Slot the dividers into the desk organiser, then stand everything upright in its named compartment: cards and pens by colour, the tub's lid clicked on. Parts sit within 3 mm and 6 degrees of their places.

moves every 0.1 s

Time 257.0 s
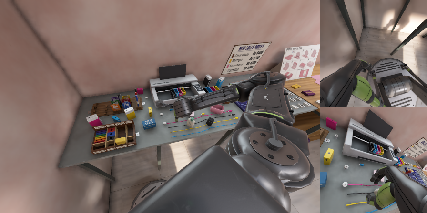C549 R529628341499600500533500594037t515521624i524573625m506573625r490540566l479539560e592560323 L448698221567574496553448433096t515512623i521394624m504394625r487393622l472396602e464613150 E467548

R553501508500510499500
R553501507500511500500
R552501506500511500500
R552501506500510499500
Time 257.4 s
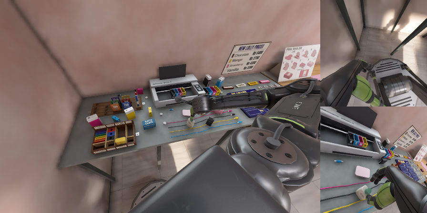C549 R552628344499600500547501588037t515521624i524573625m506573625r490540566l479539560e609555305 L448698221567574496553448433096t515512623i521394624m504394625r487393622l472396602e463613150 E467548

R552501505500510499500
R552501505500510499500e521492457 Le500500501
R550501504500510500500
R546501504500509500500
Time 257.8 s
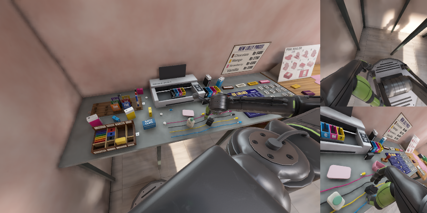C549 R575629346499600500560501580037t515521624i524573625m506573625r490540566l479539560e618552288 L447698221567574496553448433096t515512623i521394624m504394625r487393622l472396602e463613150 E467548

R535500503500507499500
R523499502500505499500
R510499501
hold
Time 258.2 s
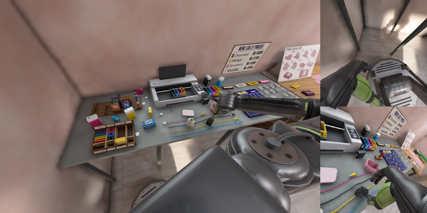C549 R584629346500600500564501577037t515521624i524573625m506573625r490540566l479539560e620550281 L447698221567574496553448433096t515512623i521394624m504394625r487393622l472396602e463613150 E467548

hold
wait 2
R498500501
R497500501
hold
